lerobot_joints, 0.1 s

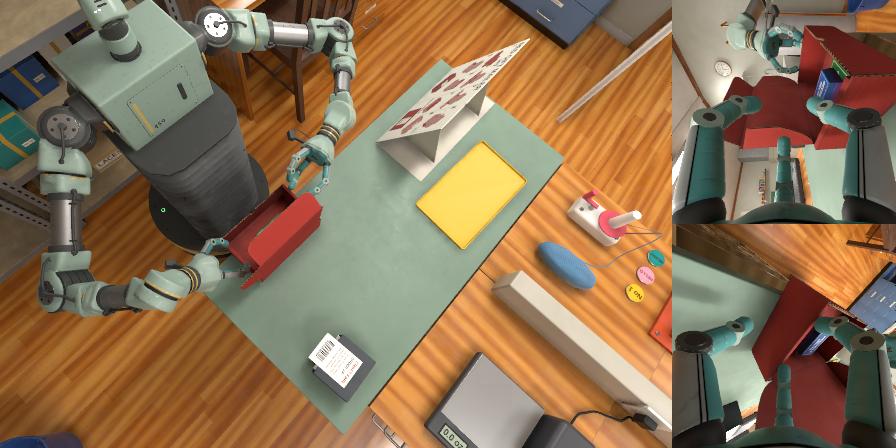R joints 64 46 -46 103 -115 109 108, 487 -165 931, 1 59 -81, 0 81 59, 78, tips 0 -47 146, 40 24 147, -40 23 147. L joints 58 61 -65 115 -39 30 128, 476 99 992, 25 -97 -7, -50 -7 -86, 60, tips 0 38 147, 33 -19 147, -33 -19 147. Torso joints 271. Base. Camera 751 -182 1919, -13 28 -95, 73 68 10
{"right_j1.pos": 64.5, "right_j2.pos": 46.2, "right_j3.pos": -45.6, "right_j4.pos": 102.8, "right_j5.pos": -114.7, "right_j6.pos": 108.8, "right_j7.pos": 107.6, "right_grip.pos": 55, "right_thumb_x.pos": 0.0, "right_thumb_y.pos": -47.1, "right_thumb_z.pos": 146.4, "right_index_x.pos": 40.4, "right_index_y.pos": 24.2, "right_index_z.pos": 147.1, "right_middle_x.pos": -40.1, "right_middle_y.pos": 23.3, "right_middle_z.pos": 147.0, "left_j1.pos": 58.2, "left_j2.pos": 60.8, "left_j3.pos": -64.8, "left_j4.pos": 115.2, "left_j5.pos": -38.7, "left_j6.pos": 30.3, "left_j7.pos": 128.4, "left_grip.pos": 42, "left_thumb_x.pos": 0.0, "left_thumb_y.pos": 37.8, "left_thumb_z.pos": 146.7, "left_index_x.pos": 32.5, "left_index_y.pos": -18.7, "left_index_z.pos": 146.9, "left_middle_x.pos": -33.2, "left_middle_y.pos": -19.0, "left_middle_z.pos": 146.6, "t1.pos": 271.1, "forward.pos": 0.0, "left.pos": 0.0, "turn_left.pos": 0.0}

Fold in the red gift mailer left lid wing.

{"right_j1.pos": 64.2, "right_j2.pos": 45.8, "right_j3.pos": -47.3, "right_j4.pos": 102.8, "right_j5.pos": -116.4, "right_j6.pos": 108.9, "right_j7.pos": 107.4, "right_grip.pos": 55, "right_thumb_x.pos": 0.0, "right_thumb_y.pos": -47.3, "right_thumb_z.pos": 146.4, "right_index_x.pos": 43.0, "right_index_y.pos": 3.3, "right_index_z.pos": 145.5, "right_middle_x.pos": -48.1, "right_middle_y.pos": 15.3, "right_middle_z.pos": 147.0, "left_j1.pos": 58.3, "left_j2.pos": 60.6, "left_j3.pos": -65.0, "left_j4.pos": 115.1, "left_j5.pos": -38.8, "left_j6.pos": 30.1, "left_j7.pos": 128.6, "left_grip.pos": 42, "left_thumb_x.pos": 0.0, "left_thumb_y.pos": 37.9, "left_thumb_z.pos": 146.7, "left_index_x.pos": 32.4, "left_index_y.pos": -19.2, "left_index_z.pos": 146.8, "left_middle_x.pos": -32.9, "left_middle_y.pos": -18.9, "left_middle_z.pos": 146.6, "t1.pos": 270.5, "forward.pos": 0.0, "left.pos": -0.1, "turn_left.pos": 0.0}
